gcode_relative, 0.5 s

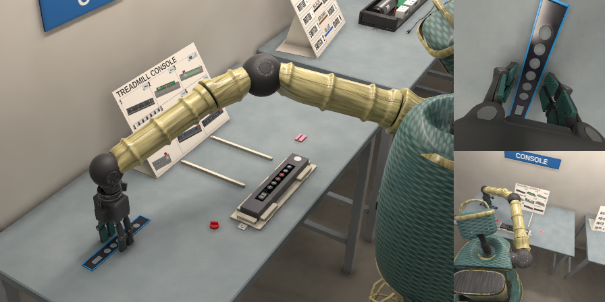R 852 247 17, -1 0 -100, -98 22 1, 54. Base. Camera 136 1309 1171, 29 -77 -57, -94 -35 0

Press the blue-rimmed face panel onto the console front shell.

G91 G1 X0.0 Y-0.4 Z0.0 A0.1 B-0.2 C-0.1 S29.3
